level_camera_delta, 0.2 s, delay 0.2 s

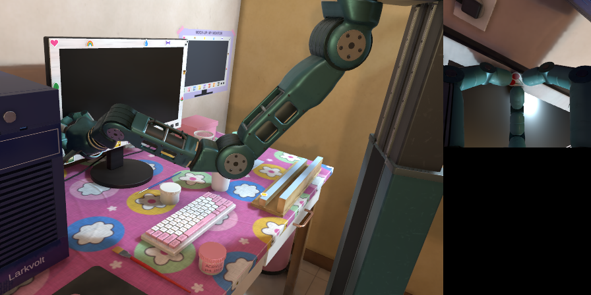R -389 305 826, -84 -2 54, 1 -100 -1, 15, tips 0 -16 136, 14 8 136, -14 8 136. Base. Camera 548, 4 36 93, 99 -11 0

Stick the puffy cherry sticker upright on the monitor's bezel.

R499502501500500500501t500499500i500500501m499500500 B500500500
